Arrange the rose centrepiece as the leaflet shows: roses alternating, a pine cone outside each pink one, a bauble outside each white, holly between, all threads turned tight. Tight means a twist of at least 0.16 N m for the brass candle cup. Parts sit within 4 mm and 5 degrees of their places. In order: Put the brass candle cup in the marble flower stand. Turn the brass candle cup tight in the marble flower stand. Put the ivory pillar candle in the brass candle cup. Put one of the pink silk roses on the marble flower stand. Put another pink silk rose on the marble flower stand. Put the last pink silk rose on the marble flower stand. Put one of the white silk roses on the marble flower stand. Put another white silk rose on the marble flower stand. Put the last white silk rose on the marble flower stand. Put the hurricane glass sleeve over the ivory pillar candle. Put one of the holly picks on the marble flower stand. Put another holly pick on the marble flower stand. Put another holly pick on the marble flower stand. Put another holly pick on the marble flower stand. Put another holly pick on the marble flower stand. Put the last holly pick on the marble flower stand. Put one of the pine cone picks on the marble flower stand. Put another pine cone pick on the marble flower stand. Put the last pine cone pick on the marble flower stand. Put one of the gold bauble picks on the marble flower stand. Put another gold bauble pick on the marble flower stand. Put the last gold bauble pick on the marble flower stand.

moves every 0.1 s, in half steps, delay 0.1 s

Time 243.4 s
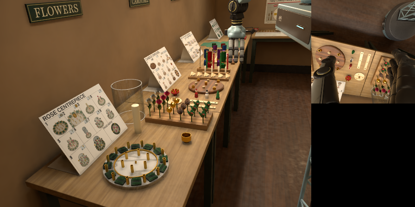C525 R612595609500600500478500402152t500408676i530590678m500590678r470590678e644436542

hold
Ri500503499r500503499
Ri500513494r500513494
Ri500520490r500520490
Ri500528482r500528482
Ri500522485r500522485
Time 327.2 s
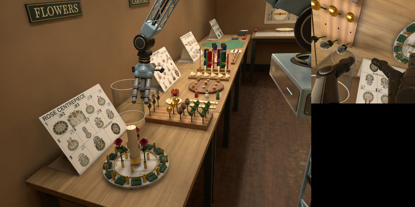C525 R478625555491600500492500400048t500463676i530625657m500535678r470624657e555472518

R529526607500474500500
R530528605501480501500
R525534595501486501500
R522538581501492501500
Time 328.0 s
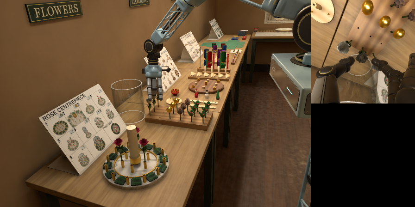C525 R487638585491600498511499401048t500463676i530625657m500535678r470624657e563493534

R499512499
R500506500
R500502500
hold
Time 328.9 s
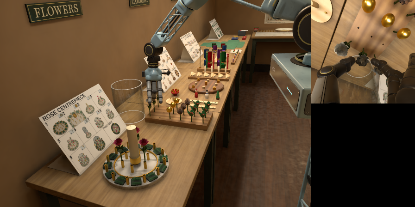C525 R486641586491600499511500401043t500466676i530625657m500532678r470624657e562495535

Rt500504500m500496500
Rt500504500m500496500
Rt500504500m500496500
Rt500504500m500496500
Rt500501499i500498502m500497499r500499501
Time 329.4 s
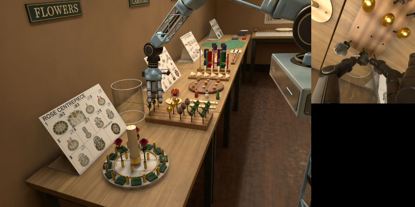C525 R486641585491600499511500401034t500471676i530625657m500528678r470624657e562495535

R500496500i500493506m500496499r500494505
R500482500t500503500m500495499r500493506
R500464500t500503500i500493506r500493506
R500444497t500504500i500493505r500493505
R503434491
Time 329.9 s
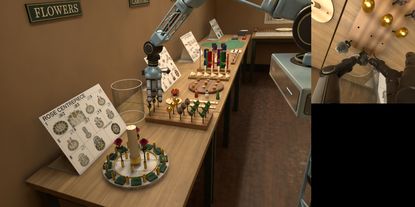C525 R486636585491600499511500401033t500471676i530618663m500527678r470618663e563491534

R512440467499498499500m500495499
R524454437i500495503r500495503
R533468410499496499500t500503499
R539476397500496500500m500495499r500496503
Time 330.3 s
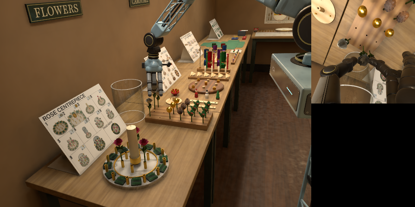C525 R489625577491600499512500401031t500472676i530611667m500526678r470611667e567477529

R542482391500494500500e509424456
R542486388499492499500e506432453
R536488386499492499500e502440455
R533490386499492499500e500446456
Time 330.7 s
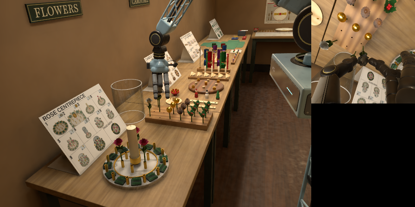C525 R497622555491600499517501401031t500472676i530609669m500526678r470609669e568462519

R525488386499492499500e494450453
R516490384497492500500e487456449
R504488382497492500500e480460445
R494488381499492499500e471466443
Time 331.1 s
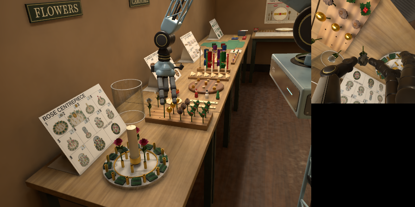C525 R502620532491600499522501402030t500472676i530609669m500525678r470609669e565452508

R484488383499492499500e466472440
R474490385499492499500
R464490389499492499500
R456490390499490499500
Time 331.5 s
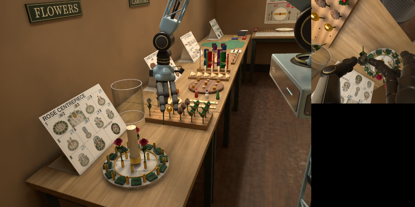C525 R498618509491600498527500404030t500472675i530609669m500525678r470609669e558447495

R452490391499490499500
R447490393500492500500
R449496394500494500500
R450502398
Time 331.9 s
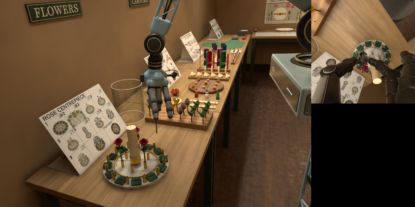C525 R489616487492600498532500405029t500472675i530609669m500525678r470609669e549445482

R458510416497496500500
R469516440
R483520468
R495518487500500500500
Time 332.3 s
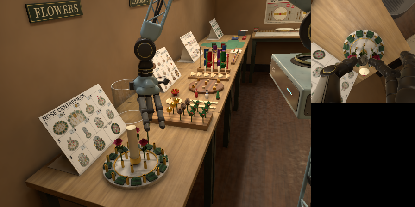C525 R481618472492600496535499406029t500472675i530609669m500525678r470609669e542448476

R500514497
hold
Rt500503500i500499501m500496499r500499500
R500500500
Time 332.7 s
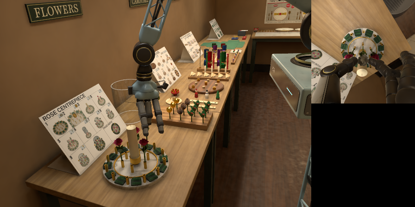C525 R481621471492600497535499406029t500472675i530609669m500525678r470609669e540449475

hold
Rt500504499
Rm500495499
R501508501
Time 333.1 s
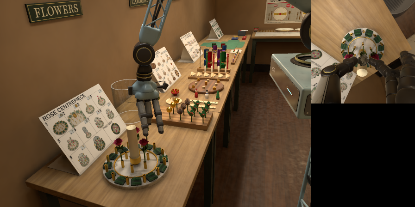C525 R481621471492600497535499406028t500473676i530608669m500524678r470607669e540449475

R500524503
R499534501499500501500
R499530501
R497522500500500503500
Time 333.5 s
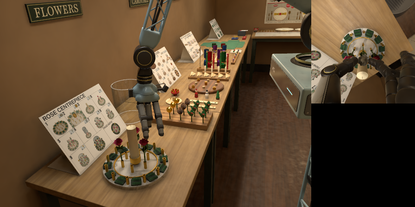C525 R481625471492600496535499406027t500473676i530608669m500524678r470607669e538452476

R499518499
R499520499
R500522500
R500526500
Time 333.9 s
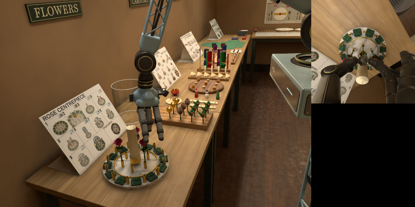C525 R480629471491600496535499406027t500474676i530608669m500524678r470607669e535456476

R500530500
R500530500
R500524500
R501514501
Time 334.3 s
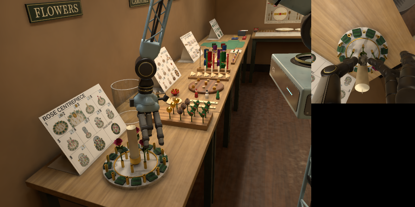C525 R480635471491600496535499406027t500474676i530608669m500524678r470607669e532459476

R501506499
R500502500
hold
hold
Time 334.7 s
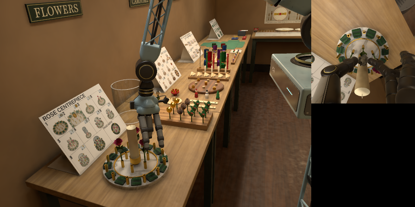C525 R480636471491600496535500406026t500474675i530608669m500524678r470607669e531460476

R501500499t500502500m500497499
Rt500501500m500499500
R500500500t500499500m500501500
hold
Rt500498500m500501500
R500496500m500501500
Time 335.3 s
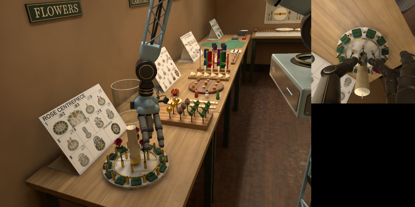C525 R480636471491600496535500406029t500473676i530608669m500525678r470607669e531460476

R500482500t500497500m500503500
R503468506501500499500t500493500i500505496m500507500r500506497
R508464529501502499500t500491500i500511492m500509500r500511493
R514468558500504500500i500513491r500512491
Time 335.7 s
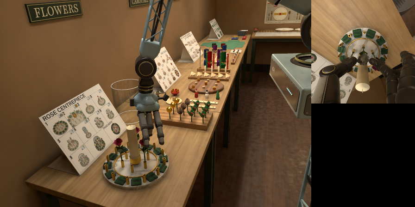C525 R481632472491600497535500406037t500469676i530610668m500529678r470611668e533458476

R522480590499508501500i500510492r500510492e544488558
R529488607499512504500i500506495r500507494
R529496615497516506500i500503497r500505496
R529500615497518506500
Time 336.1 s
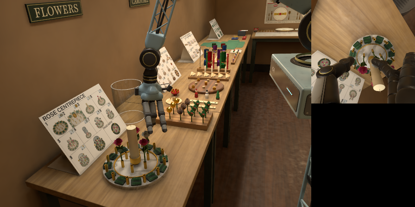C525 R485629490489599497528500404049t500463676i530620662m500535678r470623659e541455486

R526504618499520507500
R520504615499520507500i500505496
R512504616499520507500
R506504619499520507500
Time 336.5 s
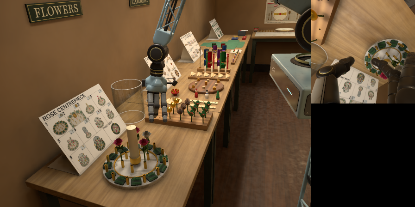C525 R489629513485599497515500401049t500463676i530622659m500535678r470625657e551458502

R498502619500522508500
R492502616500522508500
R485502615502520507500
R479506615502520507500
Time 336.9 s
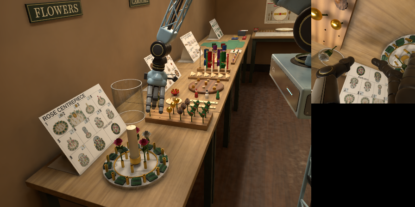C525 R488630540479598500499499400049t500463676i530625657m500535678r470625657e562465518

R475506614502518507500e514542541
R475510611502518507500e510546539
R476514607503512506500e508552538
R479524593502508504500e504558537
